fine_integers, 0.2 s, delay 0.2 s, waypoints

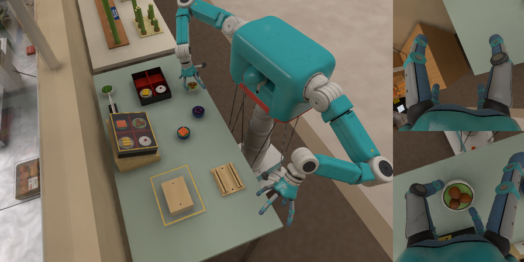R 264 -331 45, -11 16 -98, 95 29 -6, 69, tips 0 -43 123, 94 0 110, 0 40 123, -93 0 111. L 414 467 154, 57 16 -81, 5 -99 -16, 126, tips 0 73 123, 73 0 123, 0 -73 123, -73 0 123. Base. Camera 805 621 1107, -29 -51 -81, -84 54 -3
26388,-33063,4472,-17657,-23765,-919,6942,0,-4255,12329,9446,0,11016,0,4027,12321,-9323,0,11121,41355,46653,15392,-28386,-61,-8912,12610,0,7273,12312,7281,0,12307,0,-7280,12308,-7281,0,12308,0,0,0

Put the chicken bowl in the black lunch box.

26339,-32985,3537,-17659,-23748,-803,6252,0,-3850,12328,9628,0,10847,0,3610,12320,-9654,0,10813,41371,46655,15392,-28386,-62,-8909,12610,0,7274,12311,7282,0,12307,0,-7282,12307,-7282,0,12307,-1,-3,0
